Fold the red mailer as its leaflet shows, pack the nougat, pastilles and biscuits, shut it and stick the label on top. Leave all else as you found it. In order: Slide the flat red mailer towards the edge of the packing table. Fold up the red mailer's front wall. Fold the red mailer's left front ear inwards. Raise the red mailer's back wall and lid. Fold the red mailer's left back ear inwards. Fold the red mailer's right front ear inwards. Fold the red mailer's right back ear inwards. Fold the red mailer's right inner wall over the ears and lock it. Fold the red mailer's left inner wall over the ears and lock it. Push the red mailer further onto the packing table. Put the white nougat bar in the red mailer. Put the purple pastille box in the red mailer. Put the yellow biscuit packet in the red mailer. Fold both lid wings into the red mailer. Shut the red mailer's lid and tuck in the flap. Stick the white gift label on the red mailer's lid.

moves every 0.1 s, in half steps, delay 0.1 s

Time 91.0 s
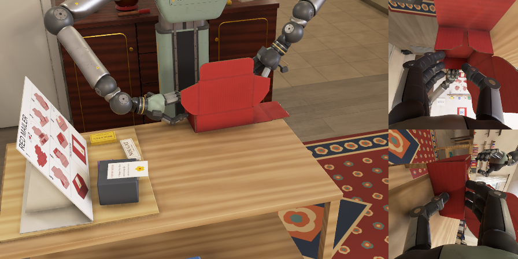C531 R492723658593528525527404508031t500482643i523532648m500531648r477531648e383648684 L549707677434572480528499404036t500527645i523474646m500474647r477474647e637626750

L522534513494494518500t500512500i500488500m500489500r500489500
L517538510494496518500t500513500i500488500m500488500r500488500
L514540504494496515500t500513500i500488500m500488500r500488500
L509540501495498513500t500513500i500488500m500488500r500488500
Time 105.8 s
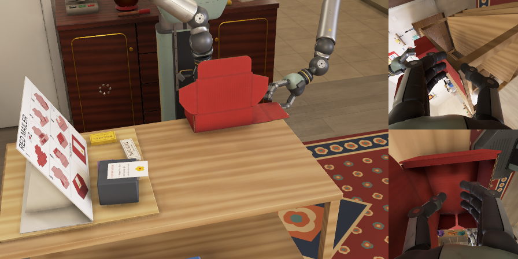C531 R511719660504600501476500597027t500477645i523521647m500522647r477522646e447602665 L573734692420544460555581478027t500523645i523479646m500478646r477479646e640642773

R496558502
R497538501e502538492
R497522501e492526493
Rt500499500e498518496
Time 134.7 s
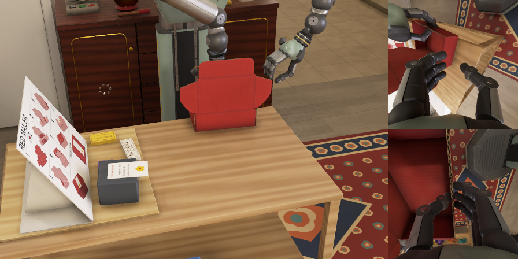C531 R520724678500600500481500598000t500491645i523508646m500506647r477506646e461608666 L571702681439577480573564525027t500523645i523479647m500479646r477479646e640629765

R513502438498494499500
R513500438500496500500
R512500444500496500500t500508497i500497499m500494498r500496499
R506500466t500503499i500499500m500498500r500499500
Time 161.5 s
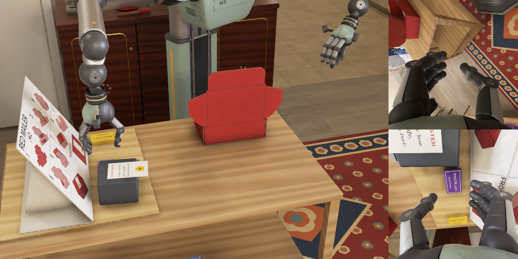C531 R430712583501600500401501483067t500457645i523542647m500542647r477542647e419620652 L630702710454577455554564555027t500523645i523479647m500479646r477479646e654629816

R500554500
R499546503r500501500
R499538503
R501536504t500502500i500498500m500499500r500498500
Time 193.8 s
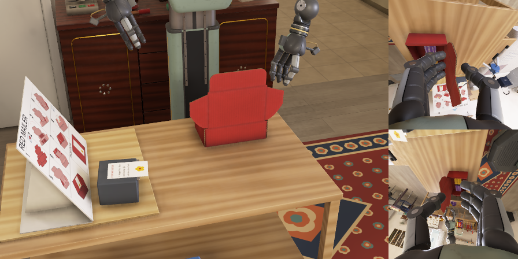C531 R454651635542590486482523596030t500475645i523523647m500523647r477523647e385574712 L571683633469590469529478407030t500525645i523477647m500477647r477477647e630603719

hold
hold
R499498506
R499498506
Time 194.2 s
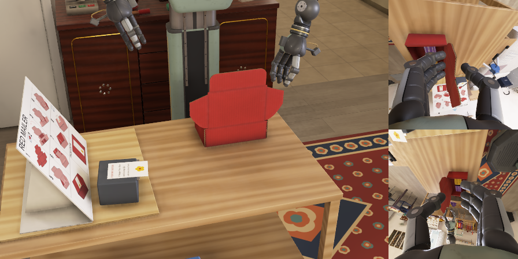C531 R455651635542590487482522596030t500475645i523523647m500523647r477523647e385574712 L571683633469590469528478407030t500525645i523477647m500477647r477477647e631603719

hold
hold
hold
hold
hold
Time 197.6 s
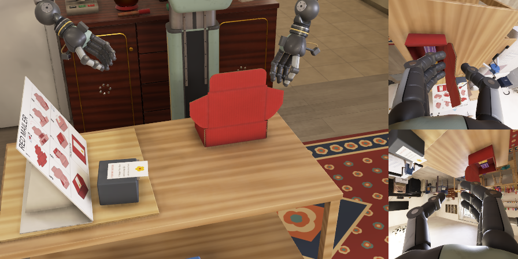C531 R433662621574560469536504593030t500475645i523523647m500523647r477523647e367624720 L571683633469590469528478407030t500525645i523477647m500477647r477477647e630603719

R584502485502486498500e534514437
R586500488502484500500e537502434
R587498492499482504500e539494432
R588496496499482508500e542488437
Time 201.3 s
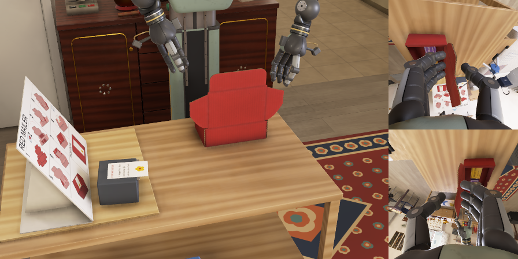C531 R490664614541590486484522596030t500475645i523523647m500523647r477523647e407596678 L572683633469590469529478407030t500525645i523477647m500477647r477477647e631603719

R522602510500504500500 L494516499500494500500
R522580504e517530485 L490528498502488500500
R520562500 L489534496
R521552496 L489536492
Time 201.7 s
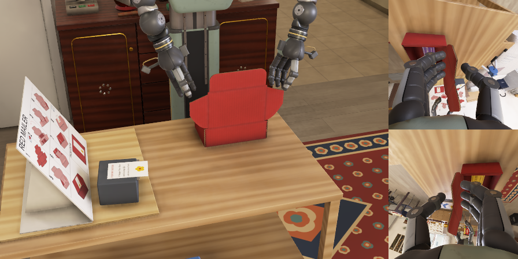C531 R495684615541590485486522597030t500475645i523523647m500523647r477523647e409606675 L570687632471590468533479408030t500525645i523477647m500477647r477477647e630604718

R522548494 L490534490
R518544493t500501500i500498500m500498500r500498500 L489532492t500498500i500502500m500502500r500502500
R511526498t500504500i500495500m500495500r500495500 L493520497t500495500i500505500m500505500r500505500
Ri500495500m500495500r500495500 L498508502500498500500t500495500i500505500
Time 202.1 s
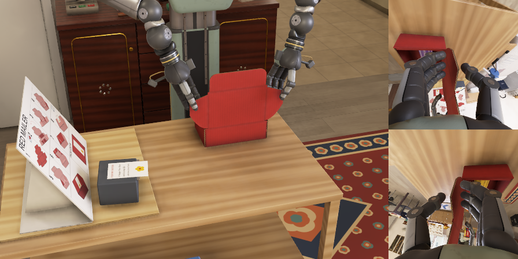C531 R499694613541590485486522597028t500476645i523522647m500522647r477522647e413611672 L568694629471590469533479408028t500524645i523478647m500478646r477478647e627608714

R501500504498500500500t500504500i500495500m500494500r500495500 Lt500495500i500505500m500505500r500505500
R500500502t500504500i500495500m500494500r500495500 Lt500495500i500505500m500505500r500505500
Rt500504500i500495500m500494500r500495500 Lt500495500i500505500m500505500r500505500
Rt500504500i500495500m500494500r500495500 L500500500t500495500i500505500m500505500r500505500
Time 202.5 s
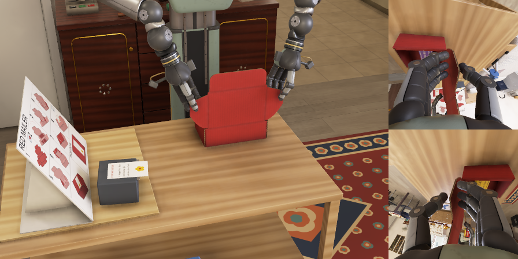C531 R499694613541590485486523596017t500480645i523516647m500515647r477516647e414611672 L568694630471590468534479408017t500518645i523484647m500484647r477484647e627608714

Rt500504501i500495500m500494500r500495500 Lt500495500i500505500m500505500r500505500
Rt500504501i500495500m500494500r500495500 Lt500495500i500505500m500505500r500505500
Rt500505500i500494500m500499500r500495500 Lt500495500i500505500m500505500r500505500
Rt500506500i500494500r500495500 Lt500495500i500505500m500505500r500505500
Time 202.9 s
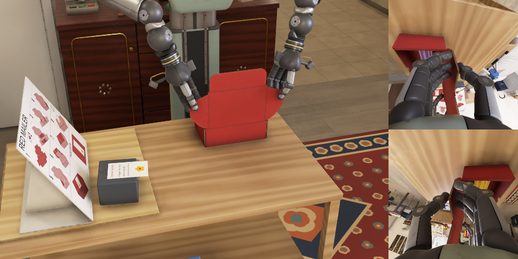C531 R499694613541590485486523596007t500485645i523510647m500509647r477510647e414611672 L568694629471590468534479408005t500513645i523490647m500490647r477490647e627608714

Rt500506500i500495500r500495500 Lt500497500i500505500m500505500r500505500
Rt500505500r500499500 Lt500498499i500501499m500501499r500501499
Rt500503499i500498499m500497499r500498499 Lt500495497i500501498m500502498r500502498
Rt500505497i500497498m500495499r500496498 Lt500491496i500502498m500503498r500503498
Rt500508495i500495497m500494498r500494497 Lt500491496i500503499
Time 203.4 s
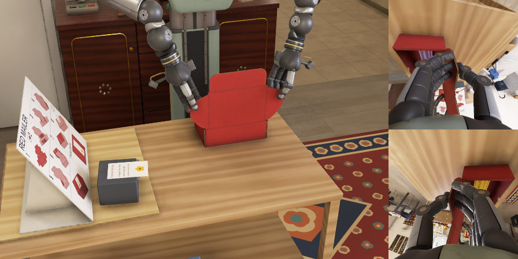C531 R499694613541590485486523596003t500489646i523506647m500509647r477508647e414611672 L568694629471590468534479408001t500511645i523493646m500492647r477492646e627608714

Lm500504498
Rt500509496i500495498m500495498r500493497 Lr500504499
Rr500494498
Ri500496499
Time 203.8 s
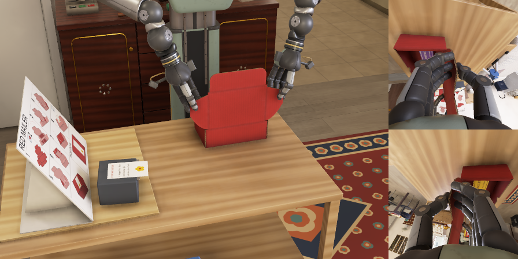C531 R499694613541590485486523596000t500489645i523505646m500507646r477507647e414611672 L568694629471590468534479408000t500510645i523493646m500492646r477492646e627608714

hold
L497500504
L497498504
hold
hold
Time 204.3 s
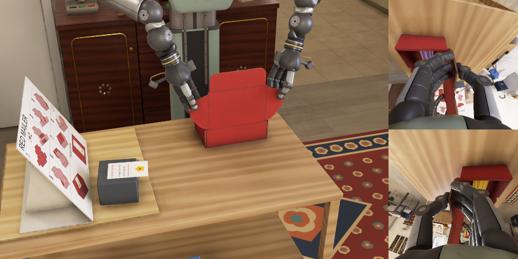C531 R499694613541590485486522596000t500489645i523504647m500507646r477507647e414611672 L568694630471590468534479408000t500510645i523493646m500492646r477493646e627608714

hold
R504500503504510499500t500515493i500492497m500492497r500491496 L497500504504490503500t500486493i500507497m500508497r500508496
R506500503510522500500t500525486i500487494m500487494r500485493 L495498505507476505500t500476486i500513494m500513494r500513493
R506500511514534501500t500529482i500485492m500485492r500483491 L490498510511466506500t500473483i500515493m500516493r500515492
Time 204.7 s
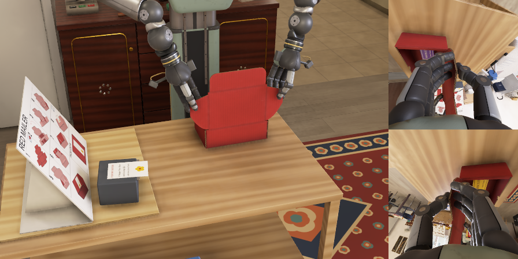C531 R499694613540590485491520598000t500490645i523504646m500506646r477506647e414611672 L568694630472591469539481410000t500509644i523493646m500493646r477493646e627608714

R504498521518540499500m500485493 L486498518515460509500t500473483r500515493
R503498527519544497500 L484498519516458511500i500513494
R503500527519544495500t500527483 L484498519514458511500
R503500525520544494500e500502500 L482500519514458513500
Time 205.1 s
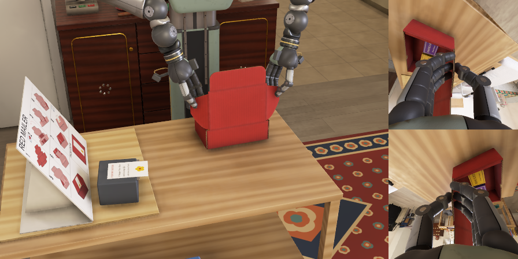C531 R500694617536592485521508598000t500491644i523503646m500506646r477505646e415612671 L566693633475592471565493424000t500508644i523494646m500493646r477493646e627609713

R505500525518546493500 L482500519514456515500
R508500524516544491500t500526484m500484492r500484492 L485500517511456516500
R508502524516544489500 L485500517509456516500e504508503
R508502524516544489500 L483500515509458516500e504506503
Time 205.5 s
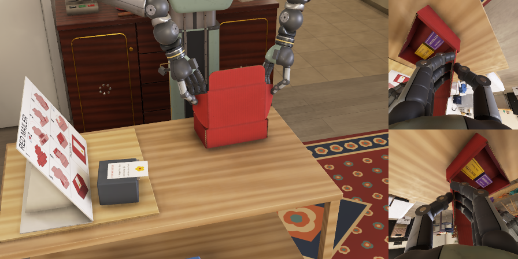C531 R501694621537592486551493585000t500492643i523503646m500506646r477505646e413614672 L562693636474592470586508449000t500507643i523495646m500493646r477493646e628612714

R508500520515544486500 L482498511507458518500t500475485m500516492r500516492e507512505
R509502518513544486500 L482500511505458519500e507512507
R511500518511544484500 L484500509503458519500e507514507
R511502516509544483500t500524485m500482491r500483491 L484500509501456518500e507516507
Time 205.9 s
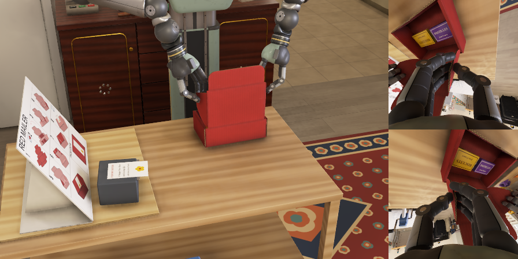C531 R503694625540590482575479562000t500493643i523502646m500507646r477506646e410617673 L558693638472590466595522479000t500507643i523495646m500493646r477493646e629614716

R514500513507542483500 L482498507501456518500
R514504513507544483500 L483502505499456518500t500476485m500517491r500518490
R512500510505542483500t500524486i500489494r500482490 L484500501497460518500
R506502509502526488500 L489502504498476512500
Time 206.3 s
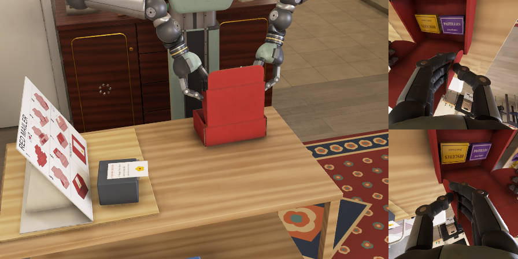C531 R507693628544586474588466534000t500493643i523501645m500507647r477506647e407622675 L554693639473586457593534509000t500507643i523495645m500493647r477491647e631618717

hold
R500500502 Lt500477487m500518491r500520490
Rt500523487m500481490r500480490
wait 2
R493510517494498499500 L494508519492498499500
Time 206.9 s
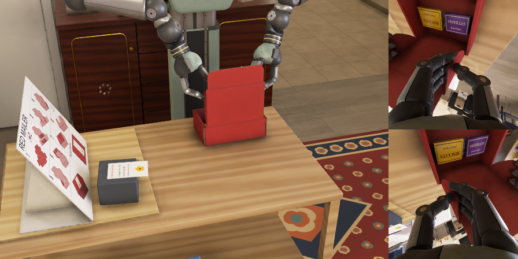C531 R507694628545585471589463528000t500493643i523501645m500507647r477507647e405624676 L554693639473585454591537515000t500506643i523495645m500492647r477491647e631619717

R486520532486496497500i500490495m500480489r500480489 L489518535485498495500
R482526541480496496500 L488524542483500495500
R482528539479496494500e460518531 L488524541480502496500
R485534536479494494500 L491530537478504498500t500478487i500511495m500519490r500521489
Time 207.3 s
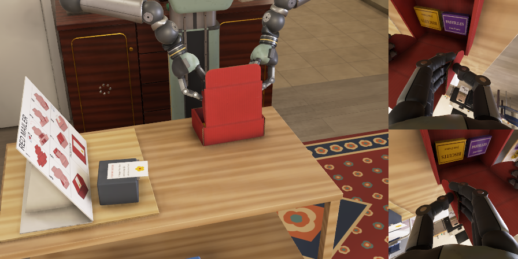C531 R505696633547581465587464533000t500493643i523501645m500507647r477507647e400627679 L552696644475581447593536512000t500506643i523496645m500492647r477491647e633622720

R488540532479494492500 L494536533476506498500
R488548530475494491500 L496542532470506496500
R489548524469494490500t500522487m500479488 L497544526466506496500i500505497m500520489
R488548518467494490500t500520489i500495497 L498544522467508494500
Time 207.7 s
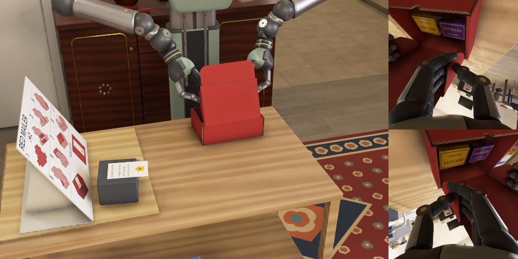C531 R503702640554570453583466544000t500495642i523495642m500509647r477507647e391633687 L550702651475570433594535501000t500506643i523499644m500492647r477492646e638631728

R487546514467494490500 L501542518469508494500e508576556
R488534508477496494500t500519489m500476487 L506532513476504496500e503564547
L509518506488500498500
R496510497 L506508501t500479488i500501500m500521488r500521489
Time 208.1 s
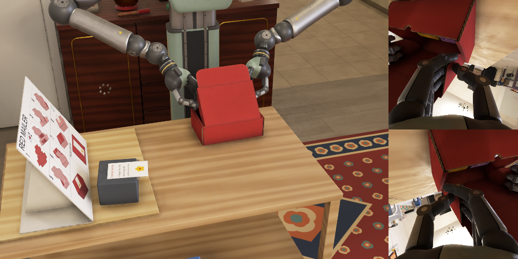C531 R502709644560555442578472555000t500495642i523490639m500509647r477507647e385643696 L549709655474555421595529489000t500506643i523500643m500492647r477491646e640646739

hold
Rt500518490r500478489 Lt500481489i500499501m500521490r500521490
Lt500491495m500511495r500511495
Lt500501500i500500499m500501500r500501500
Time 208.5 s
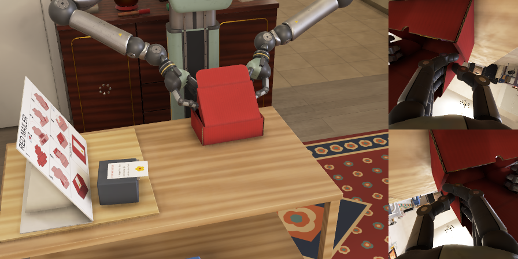C531 R502709644561554442578472556000t500495642i523490639m500509647r477507647e385643696 L549709655475554420595528489000t500505642i523501643m500491647r477490647e640647740

Lm500500499r500500499
Lt500501500i500499500m500500499r500501500
Lt500501500i500498500m500500499r500501499
Lt500502500i500498500m500500499r500501499
Rt500518490m500475486 Lt500507500i500492501m500496499r500497499
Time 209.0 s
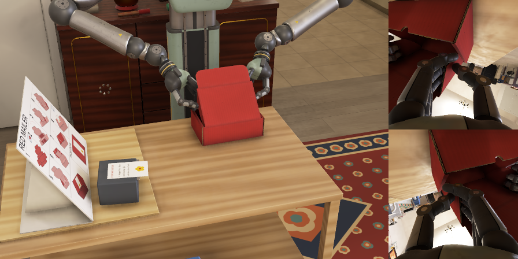C531 R502709643561554442578472556000t500495642i523490639m500509647r477507647e385643696 L550709655475554420595529489001t500507643i523500643m500488648r477487647e640647740

Lt500511502i500483503m500492499r500493499
Lt500511502i500479503m500492499r500493499
Li500488503m500495500r500494499
Lt500505501i500496501m500499500r500498500
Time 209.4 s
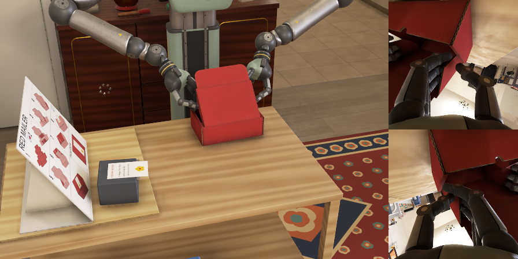C531 R502709643561554442578472555000t500495643i523490639m500509647r477506646e385643696 L550709655475554420595529489016t500515644i523485645m500481646r477481646e640647740

Lm500501500r500501500
Lr500503500
Lt500502500i500499500r500501500
Rt500517491m500474485r500480489 L495498515t500505500i500496500m500496500r500497500
L489490539t500509500i500492500m500493500r500493500
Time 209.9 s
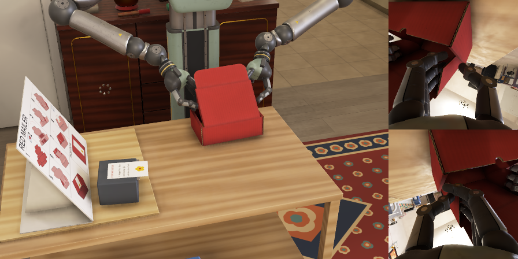C531 R502709643561554442578472555000t500495643i523490639m500509647r477506646e385643696 L550709655474554420595529489022t500520645i523481646m500480646r477480646e640647740

L486484554t500508500i500492500m500492500r500493500
L489480561t500506500
L508484556
L534484547
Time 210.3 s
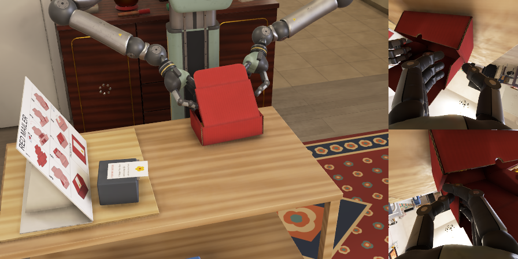C531 R502709643560554442579472555000t500495643i523490639m500509647r477505646e385643697 L548706665474554420595529489037t500528645i523473646m500473646r477473646e641648745

L558486539
L573488534t500501500r500499500
L563468510498502500500t500504500i500496500m500496500r500496500
L539434477494502499500t500507500i500493500m500493500r500492500
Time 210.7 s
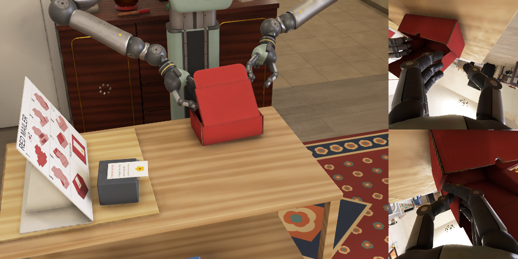C531 R502709643560554442578472555000t500495643i523490639m500509647r477505646e385643696 L559702674474554420595529489040t500530645i523472646m500472646r477472646e648641760

Rm500474484r500481490 L517416452494504499500t500510500i500490500m500490500r500490500
L508414447494504499500t500512500i500489500m500489500r500489500e508452491
L493422442492502499500t500512500i500489500m500489500r500489500e503464464
L469434435492502499500m500492500
